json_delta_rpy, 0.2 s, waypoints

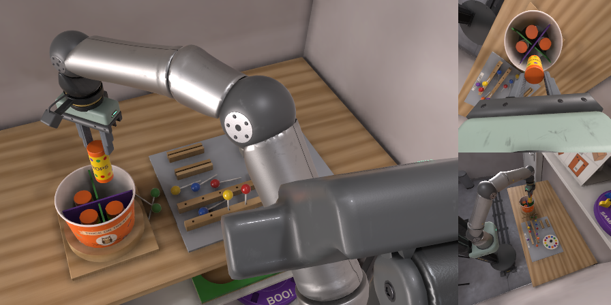R 570 261 257, 0 0 -100, 70 71 0, 38. Camera -118 286 944, 61 -28 -74, -39 -92 3

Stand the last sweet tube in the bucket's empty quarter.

{"arm": {"position": {"x": 0.0, "y": 0.0, "z": -13.0}, "grip": 0.30}}
